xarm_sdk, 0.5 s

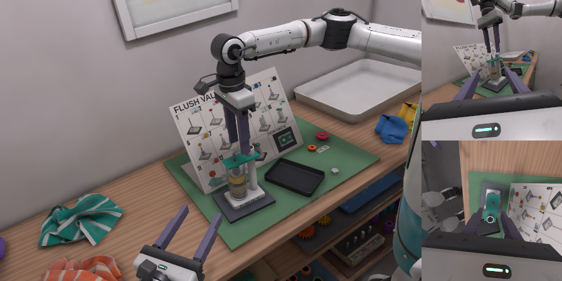R 522 -37 222, 0 0 -100, 85 -52 0, 53. L 502 191 177, 15 -99 0, -99 -15 0, 75. Base. Camera 162 523 682, 53 -65 -55, -83 -54 -15
right.set_servo_cartesian([521.7, -36.5, 221.8, -179.7, -0.1, 58.4])
right.set_gripper_position(355)
left.set_servo_cartesian([502.2, 190.8, 176.7, -171.9, -89.7, -89.4])
left.set_gripper_position(497)
base.move(0.0, 0.0, 0.0)

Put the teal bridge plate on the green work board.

right.set_servo_cartesian([521.3, -36.3, 191.1, -179.7, 0.0, 58.5])
left.set_servo_cartesian([502.1, 190.8, 176.7, -168.3, -89.8, -92.9])
base.move(-0.1, 0.0, 0.0)
